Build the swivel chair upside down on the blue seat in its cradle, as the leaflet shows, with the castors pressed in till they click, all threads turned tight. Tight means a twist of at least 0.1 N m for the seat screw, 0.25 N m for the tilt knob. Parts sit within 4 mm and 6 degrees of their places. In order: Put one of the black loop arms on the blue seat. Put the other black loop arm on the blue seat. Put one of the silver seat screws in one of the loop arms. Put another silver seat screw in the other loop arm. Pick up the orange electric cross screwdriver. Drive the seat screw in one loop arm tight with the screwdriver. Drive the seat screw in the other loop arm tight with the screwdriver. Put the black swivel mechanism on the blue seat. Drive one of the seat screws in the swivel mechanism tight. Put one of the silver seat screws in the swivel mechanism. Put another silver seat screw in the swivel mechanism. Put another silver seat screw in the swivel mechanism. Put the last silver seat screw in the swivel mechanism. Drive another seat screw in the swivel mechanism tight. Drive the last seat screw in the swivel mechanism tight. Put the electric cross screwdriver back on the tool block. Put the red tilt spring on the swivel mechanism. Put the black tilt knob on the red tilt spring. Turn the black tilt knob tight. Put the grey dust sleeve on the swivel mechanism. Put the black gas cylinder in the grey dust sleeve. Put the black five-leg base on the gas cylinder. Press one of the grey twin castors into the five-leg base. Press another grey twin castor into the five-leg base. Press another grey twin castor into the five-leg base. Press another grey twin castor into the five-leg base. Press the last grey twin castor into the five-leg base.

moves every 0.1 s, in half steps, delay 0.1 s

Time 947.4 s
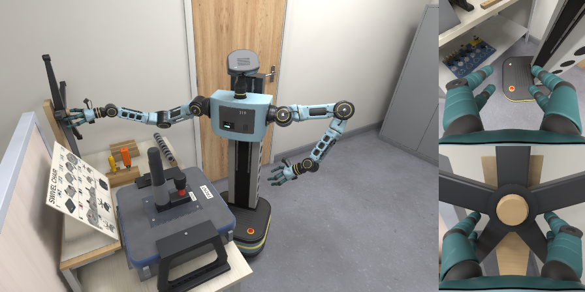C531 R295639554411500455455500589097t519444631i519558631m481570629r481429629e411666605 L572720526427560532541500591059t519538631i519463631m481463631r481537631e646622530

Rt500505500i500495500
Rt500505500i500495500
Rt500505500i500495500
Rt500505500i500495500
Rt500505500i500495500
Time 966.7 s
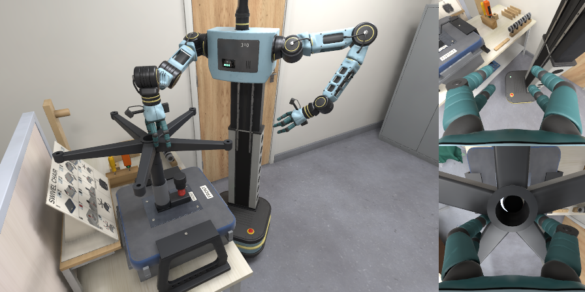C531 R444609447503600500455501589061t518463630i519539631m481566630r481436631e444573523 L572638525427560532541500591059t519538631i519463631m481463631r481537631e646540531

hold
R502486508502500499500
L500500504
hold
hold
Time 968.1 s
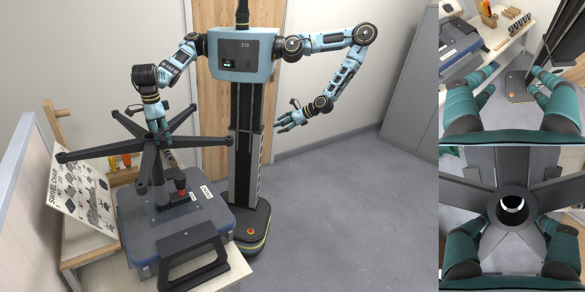C531 R445608448504600501455501589061t518463630i519539631m481566630r481436631e444572522 L572638526427560532541500591059t519538631i519463631m481463631r481537631e646540531

R498498505
R500500504
R500502504
R500502504
R501502506
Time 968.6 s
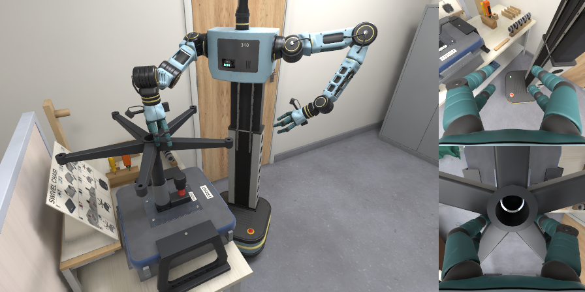C531 R445610448504600501455501589061t518463630i519539631m481566630r481436631e444573523 L572638526427560532541500591059t519538631i519463631m481463631r481537631e646540531

R501500506
R499500507
hold
hold
hold
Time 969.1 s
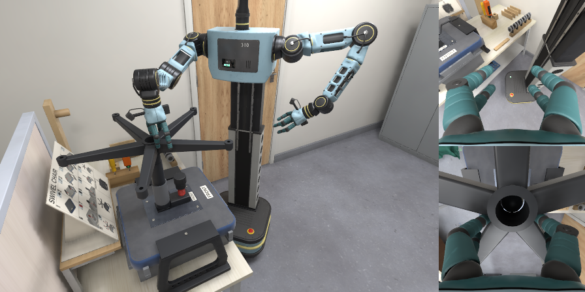C531 R445611448504600501455501589061t518463630i519539631m481566630r481436631e444574523 L572638526427560532541500591059t519538631i519463631m481463631r481537631e646540531

R500490504
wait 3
R501502506
R501514506
R501524506
R500526504t500530492m500446502
R500524504
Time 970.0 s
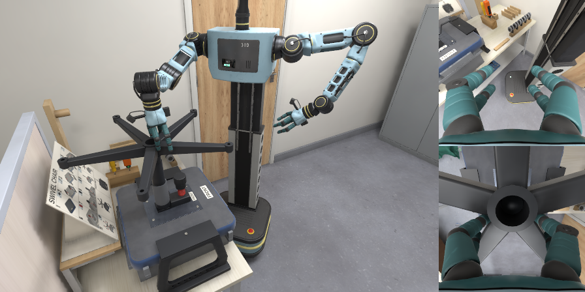C531 R445615448504600501455501589061t518463630i519539631m481566630r481436631e445576524 L572638526427560532541500591059t519538631i519463631m481463631r481537631e646540531

R500520504
R501516506
R499512507
R499508507
R500504504
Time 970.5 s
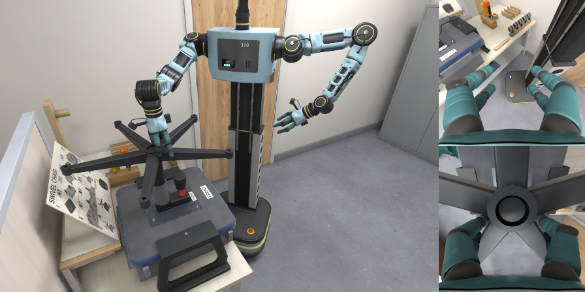C531 R445621448504600501455501589061t518463630i519539631m481566630r481436631e445578524 L572638526427560532541500591059t519538631i519463631m481463631r481537631e646540531

R500504504
R500502504
R501500506
hold
hold
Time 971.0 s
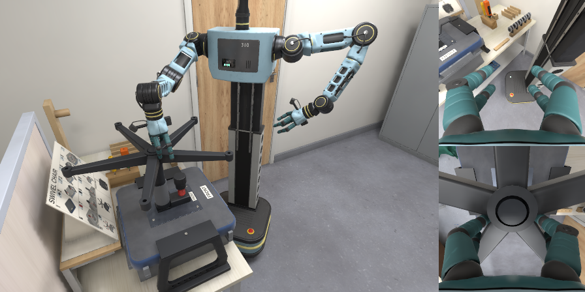C531 R445622448504600501455501589061t518463630i519539631m481566630r481436631e446578524 L572638526427560532541500591059t519538631i519463631m481463631r481537631e646540530

R497498504
hold
hold
R497502504499500498500t500516498i500476496m500473506r500527505
R497500504t500501500i500501500m500499500r500501500
Rt500498500i500502500m500502500r500498500
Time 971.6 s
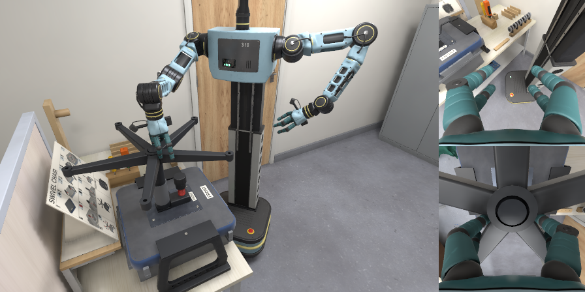C531 R445623448504600501455501589062t518462630i519540631m481568630r481435631e446578524 L572638526427560532541500591059t519538631i519463631m481463631r481537631e646540530

Rt500496500i500504500m500503499r500496499
Rt500484500i500516500m500508495r500491495
Rt501465497i500530498m500521486r500477485
Rt501463492i500536492m500526481r500470478
Rt501479494i500522494m500515490r500482488
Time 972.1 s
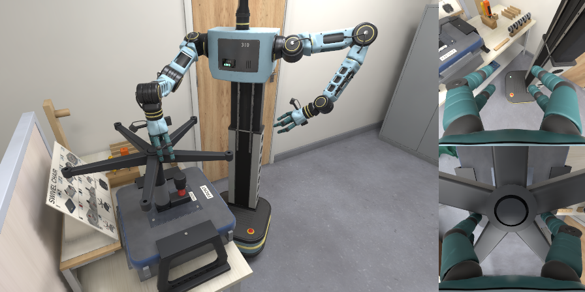C531 R445623448504600501455501589112t518429629i519567630m481586619r481414619e445578524 L572638526427560532541500591059t519538631i519463631m481463631r481537631e646540530

Rt500495497i500509496m500501499r500498498
Rm500493504r500509506
Rt500502501i500499500m500489507r500512508
Rt500501500m500489507r500511507
Rm500490506r500511507
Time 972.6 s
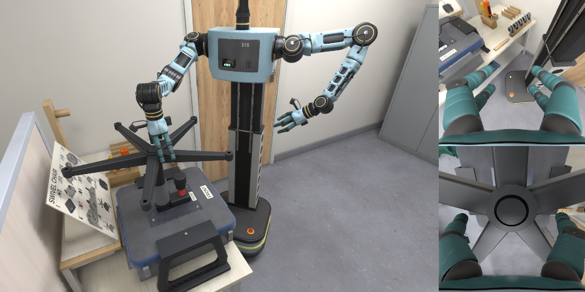C531 R445623448504600501455501589112t519425626i519575626m481582621r481417621e445578524 L572638526427560532541500591059t519538631i519463631m481463631r481537631e646540530

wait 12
R499500503
hold
hold
hold
R496480502
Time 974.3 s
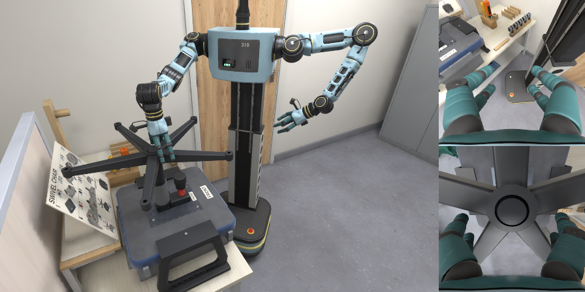C531 R445623448504600501455501589112t518425626i519575626m481575625r481425626e446578524 L572638526427560532541500591059t519538631i519463631m481463631r481537631e646540530

R496462502498500501500
R496444500
R496438502496500502500
R494446501496494505500
R488458502496488509500
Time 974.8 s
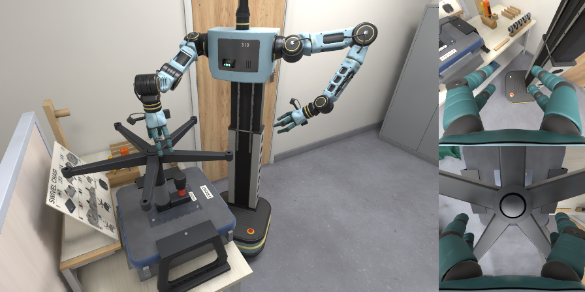C531 R444612448503600498454503589112t518425626i519575626m481575625r481425626e445575523 L572638526427560532541500591059t519538631i519463631m481463631r481537631e646540530

R472470504493478515500e479490507
R457478505491474516500
R444482506489472517500
R442488507490474515500
R448492506491480512500
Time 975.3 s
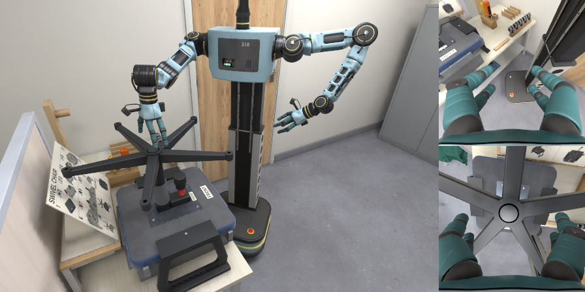C531 R436608448493599492440502580112t518425626i519575626m481575625r481425626e439575526 L572638526427560532541500591059t519538631i519463631m481463631r481537631e646540530

R459496504493486508500
R473496505496492505500
hold
R495498503498498501500
hold
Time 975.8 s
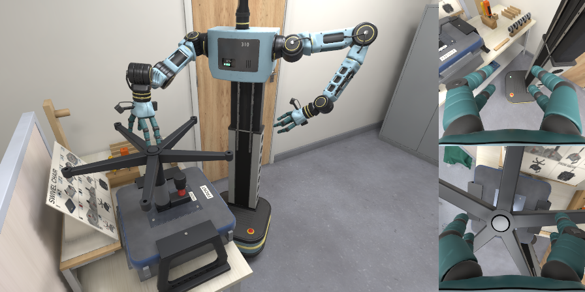C531 R431608448490599488435502576112t518425626i519575626m481575625r481425626e436576528 L572638526427560532541500591059t519538631i519463631m481463631r481537631e646540530

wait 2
B499500497
B498499488
B496498475
B493496461
B491495449
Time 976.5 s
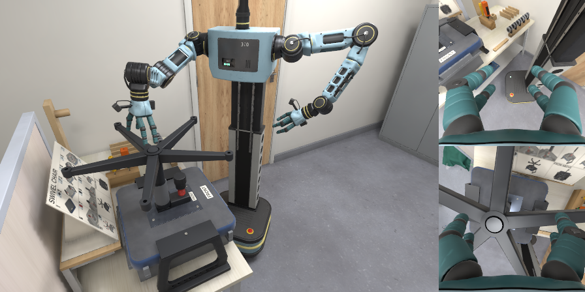C531 R424608454489599489438502579112t518425626i519575626m481575625r481425626e432576536 L570638525429560536545500589059t519538631i519463631m481463631r481537631e642540524

B490495439
B488494432
B487493427
B487493424
B487494424
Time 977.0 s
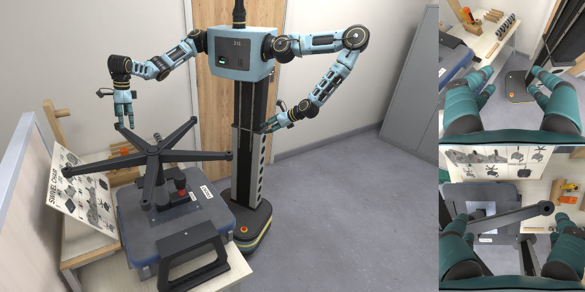C531 R394608495487599492462502592112t518425626i519575626m481575625r481425626e424576570 L552638524441560554568500574059t519538631i519463631m481463631r481537631e624540505

B487494427
B488494433
B490495440
B491496450
B493497461
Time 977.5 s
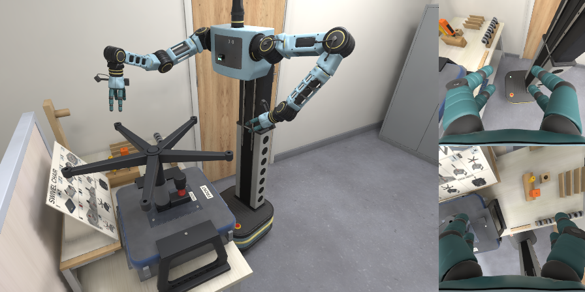C531 R377608537485599495485502599112t518425626i519575626m481575625r481425626e424576601 L538638528455560566583500556059t519538631i519463631m481463631r481537631e603540491

B496497474
B498499488
hold
hold
hold
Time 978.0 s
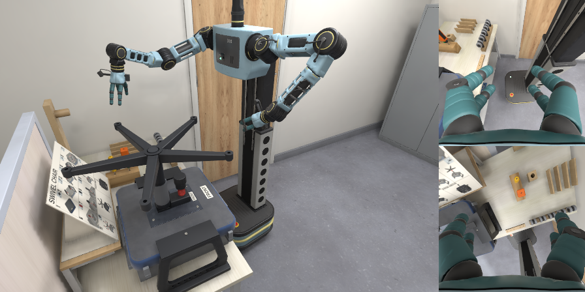C531 R375608545485599496490502599112t518425626i519575626m481575625r481425626e425575608 L536638528459560568586500552059t519538631i519463631m481463631r481537631e599540489

hold
hold
hold
R500504504 L500504504
R501514502e501512497 L501514502e499516498
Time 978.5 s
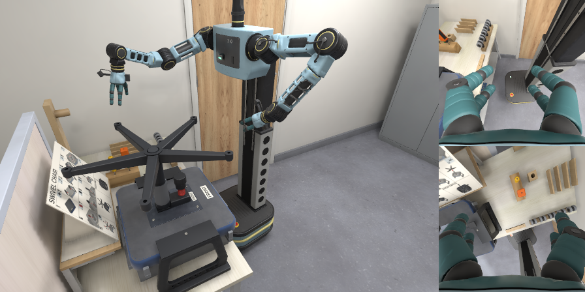C531 R375608545485599496490502599112t518425626i519575626m481575625r481425626e425576608 L536638528458560568586500552059t519538631i519463631m481463631r481537631e599540489

R501528502e501528497 L501528502e500530500
R502542504e501544497 L501542502e500544500
R502554504e502552499 L501556502e498556496
R502562504e502556499 L501562502e496562493
R500560504e500554500 L501560502e497560495
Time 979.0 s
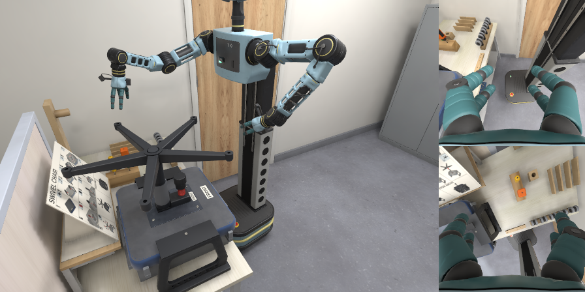C531 R375616545485599496490502599112t518425626i519575626m481575625r481425626e426584608 L536646528458560568586500552059t519538631i519463631m481463631r481537631e599549489

R500556504e500554500 L502556504e499558498
R500554504e499554498 L500554504e500556500
R502556504e501556497 L500556504e499558498
R502554504e501554497 L500554504e500556500
R502554504e501552497 L501554502e499556498
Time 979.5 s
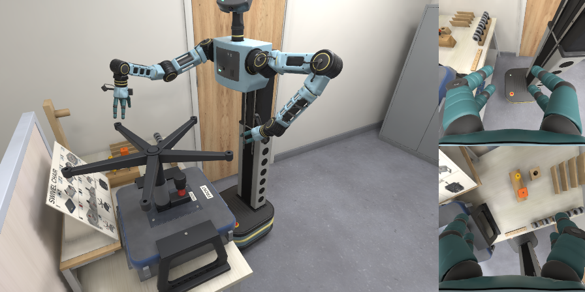C531 R375628545485599496490502599112t518425626i519575626m481575625r481425626e426596608 L536658528458560568586500552059t519538631i519463631m481463631r481537631e599561489

R502550504e499550498 L501550502e500552500
R502550504e499550498 L501550502e500552500
R500550504e499550498 L500550504e500552500
R499552503e501550497 L500552504e500554500
R499552503e501552497 L501552502e500554500
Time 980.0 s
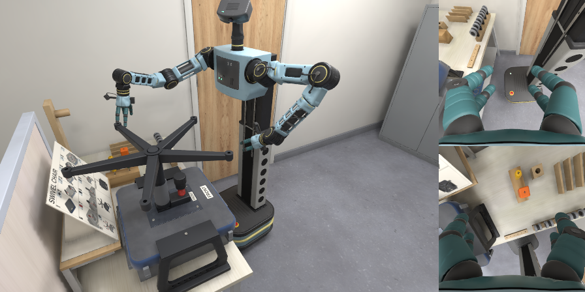C531 R375639545485599496490502599112t518425626i519575626m481575625r481425626e426606608 L536669528458560568586500552059t519538631i519463631m481463631r481537631e599572489

R501552502e501554497 L501554502e500554500
R502552504e499554498 L501552502e501554502
R502546504e499550498 L499546503e502548504
R500534504e499540498 L499534503e503538505
hold
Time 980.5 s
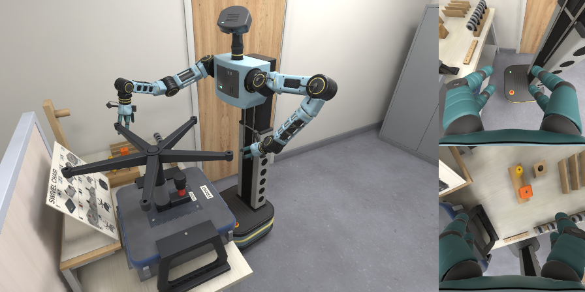C531 R375649545485599496490502599112t518425626i519575626m481575625r481425626e426617608 L536679528458560568586500552059t519538631i519463631m481463631r481537631e599582489

hold
R501502502
hold
hold
hold
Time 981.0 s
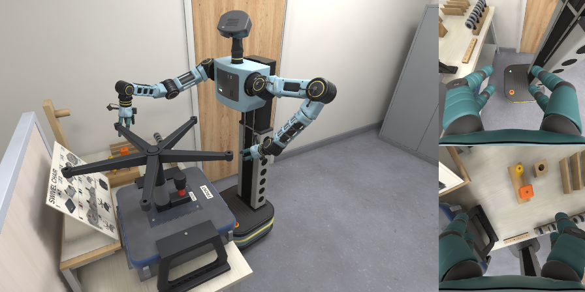C531 R375651545485599496490502599112t518425626i519575626m481575625r481425626e425618608 L536681528458560568586500552059t519538631i519463631m481463631r481537631e599583489

hold
R503510521499498503500t500509506i500489505m500491506r500511506
R503522544498496505500t500511506i500487505m500490506r500513506
R504540571499494510500t500512504m500489505r500512504 L502500504
R505554593500492512500t500513501i500490502m500488502r500511502
R506566611499492514500t500512500i500486501m500488501r500513500
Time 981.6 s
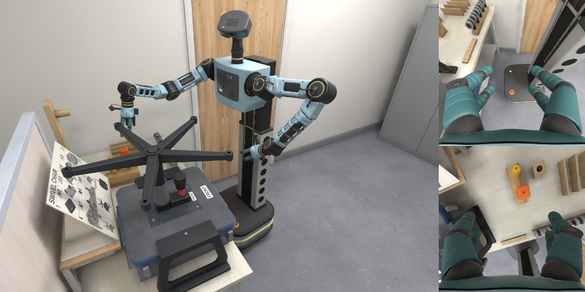C531 R376655552481598495487502599110t518437631i519563631m481565631r481437631e425626618 L536681528458560568586500552059t519538631i519463631m481463631r481537631e599583489

R508572623499490514500t500512500m500488500r500512500
R510574627499490514500t500512500i500489500m500489500r500511500
R509576629498490517500t500512500i500489500m500489500r500511500e534536650
R512576630498490517500t500510500i500489500m500489500r500511500
R512576630496490518500t500505500i500491500m500490500r500504500
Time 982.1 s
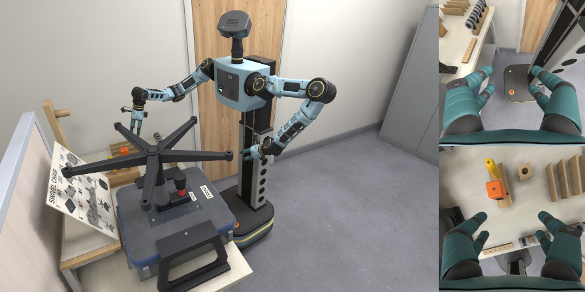C531 R377670576470595492480502598074t519456631i519547631m481548631r481454631e431637648 L536681528458560568586500552059t519538631i519463631m481463631r481537631e599583489

R515574631496490518500t500503500i500496500m500496500r500504500
R516574630497490520500i500497500m500496500r500504500
R518572629496490523500t500503500i500496500m500496500r500505500
R520570628496490523500t500510499i500486499m500486499r500514499
R523570629495490523500t500503500i500496500m500496500r500504500e548400613
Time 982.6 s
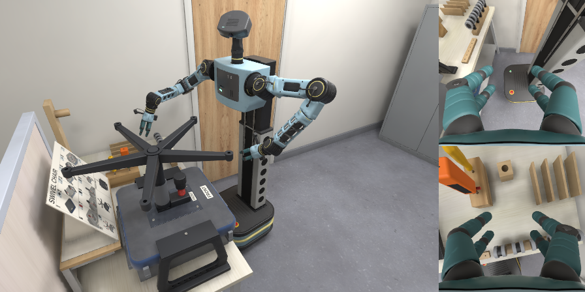C531 R379685603457589487474502596061t519462631i519539631m481539631r481461631e444631678 L536681529458560568586500552059t519538631i519463631m481463631r481537631e599583489

R524570628495490523500t500497500i500503500m500502500r500498500e549404594
R530570621493488524500e573446574
R532570621491488525500i500505500e614504558
R534570629490490528500e643538545
R533570639492494532500
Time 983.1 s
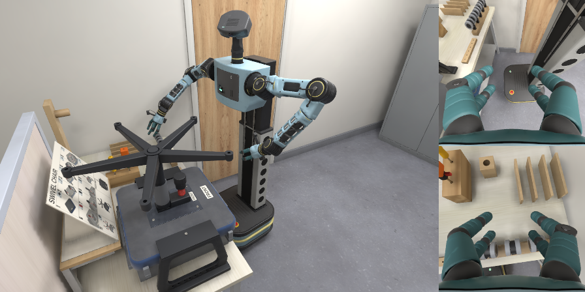C531 R384700630442578476465503594062t519461631i519539631m481539631r481461631e461622694 L536681529458560568586500552059t519538631i519463631m481463631r481537631e599583489

R535570643491494534500
R537572639490494535500
R539574634487494539500
R540574627485494540500
R534568609483492544500
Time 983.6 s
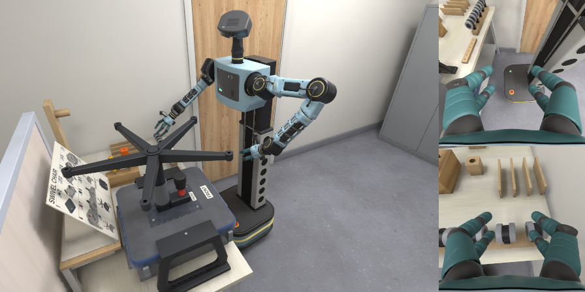C531 R389712655428561468460501592062t519461631i519539631m481539631r481461631e486632693 L536681529458560568586500552059t519538631i519463631m481463631r481537631e599583489

R526558586482492542500
R515544556484494538500
R506532531487496530500
R498520513489498522500
R495512503493498515500
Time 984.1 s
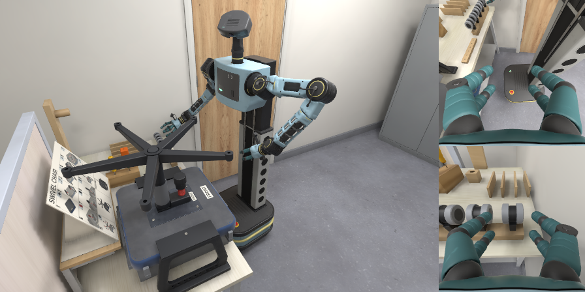C531 R392722670417536459456500590062t519461631i519539631m481539631r481461631e487645683 L536681529458560568586500552059t519538631i519463631m481463631r481537631e599583489

hold
hold
hold
hold
hold
hold
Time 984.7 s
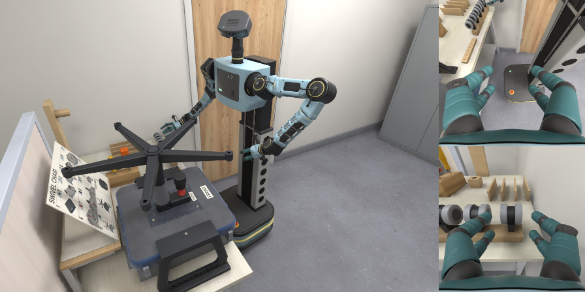C531 R392723670415531457455500589062t519461631i519539631m481539631r481461631e485647681 L536681529458560568586500552059t519538631i519463631m481463631r481537631e599583489

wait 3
R499500498
hold
hold
R492508493
R482516487
R473520483
R470520482500502500500
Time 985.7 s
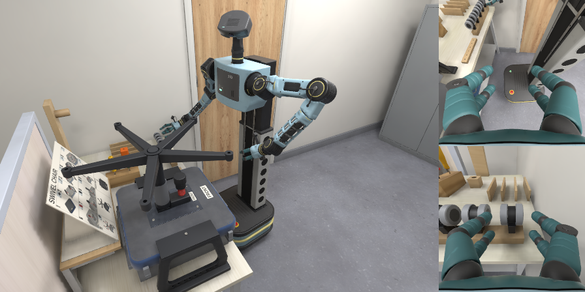C531 R389725667415531457455500589062t519461631i519539631m481539631r481461631e482649679 L536681529458560568586500552059t519538631i519463631m481463631r481537631e599583489

R468516483
R468514483
R471512484
R472508486
R475508488
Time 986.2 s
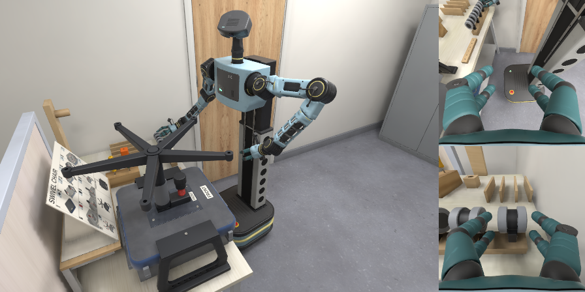C531 R383728664415530458456500590062t519461631i519539631m481539631r481461631e476652674 L536681529458560568586500552059t519538631i519463631m481463631r481537631e599583489

R479506491
hold
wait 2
R500500500
hold
hold
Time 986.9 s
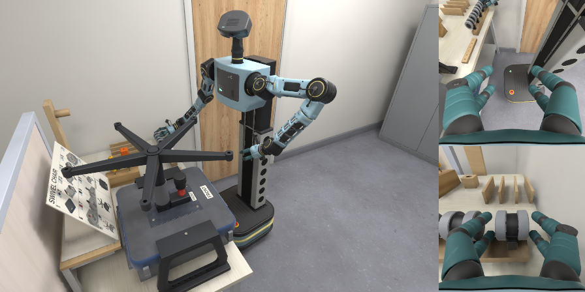C531 R380729663415531458456500590062t519461631i519539631m481539631r481461631e473652672 L536681529458560568586500552059t519538631i519463631m481463631r481537631e599583489

Rt500512500i500488500m500488500r500512500
hold
Rt500512500i500488500m500488500r500512500
Rt500504500i500493499m500493499r500507499
Rt500514496i500477493m500477493r500522493
Rt500525491i500462484m500462484r500537484
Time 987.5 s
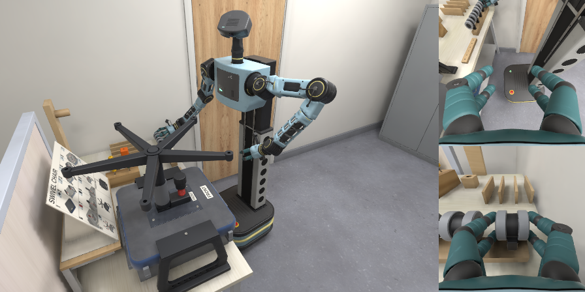C531 R380729663415531458456500590044t519471632i519531632m481530632r481470632e473652672 L536681529458560568586500552059t519538631i519463631m481463631r481537631e599583489

Rt500529487i500456478m500456478r500543478
Rt500528489i500457479m500457479r500541480
Rt500527489m500458479
Rm500457479
Ri500457478m500457478
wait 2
R500492500
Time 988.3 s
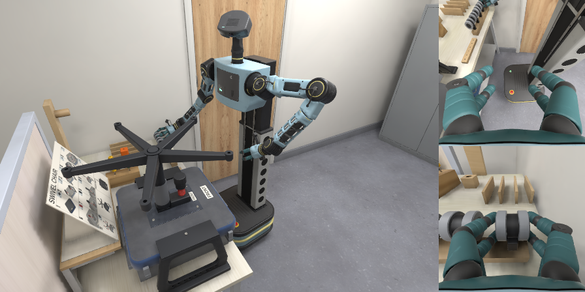C531 R380729663415531458456500590041t519472630i519529631m481529631r481472631e473652672 L536681529458560568586500552059t519538631i519463631m481463631r481537631e599583489

R500482500
R500476500
R502472499
R503472501
R503468501
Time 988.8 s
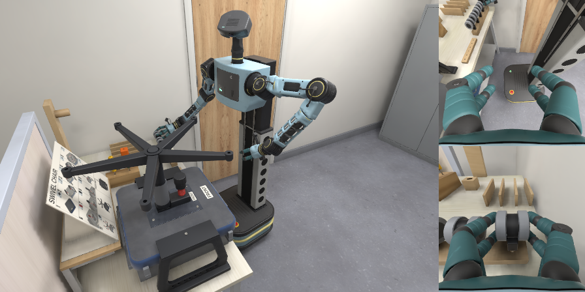C531 R380725663415531458456500590041t519472630i519529631m481529631r481472631e477650676 L536681529458560568586500552059t519538631i519463631m481463631r481537631e599583489

R501456497
R500442491499502503500
R498422471498504505500
R496406452497506506500
R495398428497506506500
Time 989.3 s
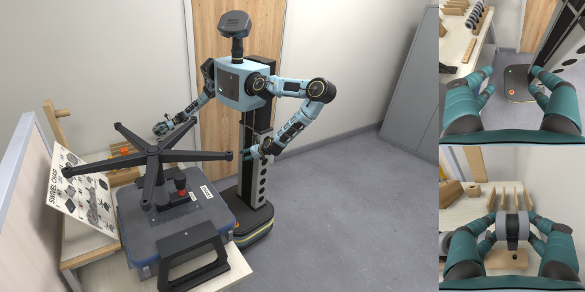C531 R380712660413530460458500591041t519472630i519529631m481529631r481472631e485646682 L536681529458560568586500552059t519538631i519463631m481463631r481537631e599583489

R497396411497504506500
R494398398
R496402393498500505500
R495406387498498505500
R497410386497496504500
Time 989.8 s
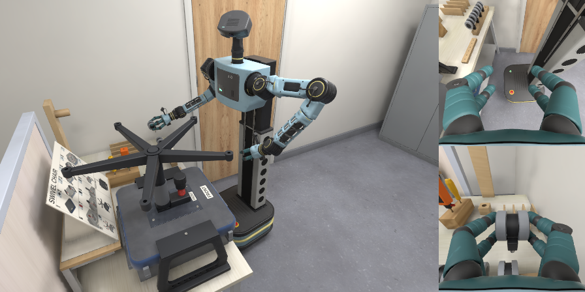C531 R379692639412527461460500592041t519472630i519529631m481529631r481472631e494646681 L536681529458560568586500552059t519538631i519463631m481463631r481537631e599583489

R496412384497494504500
R496414384499492503500e482516485
R497416383499490503500
R496418381498490501500
R499418382498488501500
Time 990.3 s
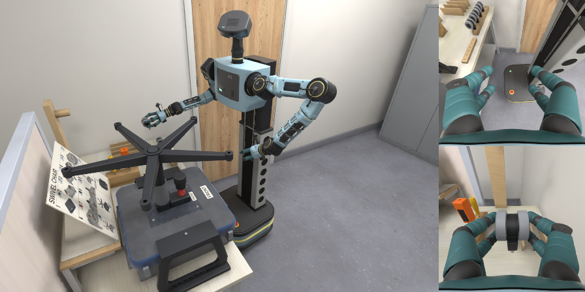C531 R378674615413525457456500590041t519472630i519529631m481529631r481472631e491650677 L536681529458560568586500552059t519538631i519463631m481463631r481537631e599583489

R499418382500488500500
R501418381500486500500e431516478
R501420381500484500500e419514473
R501420381500484500500e413510470
R504420382500482500500e408508461
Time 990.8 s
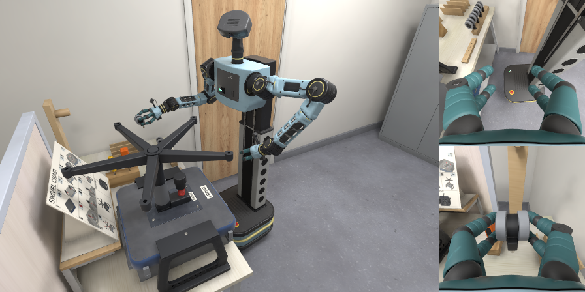C531 R378658590418525449448500585041t519472630i519529631m481529631r481472631e477654671 L536681528458560568586500552059t519538631i519463631m481463631r481537631e599583489

R504420382500480500500
R505422381499480498500
R505422381499478498500
R505420381499476498500
R506420383502474499500e406480428
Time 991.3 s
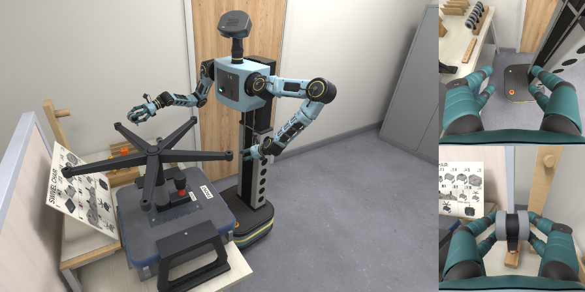C531 R378642564425526439437500578041t519472630i519529631m481529631r481472631e458655658 L536681528458560568586500552059t519538631i519463631m481463631r481537631e599583489

R508420382502474499500e409474422
R511420382500472500500e415468419
R513420381500472500500e421464413
R513420381499470498500
R513420381500468500500
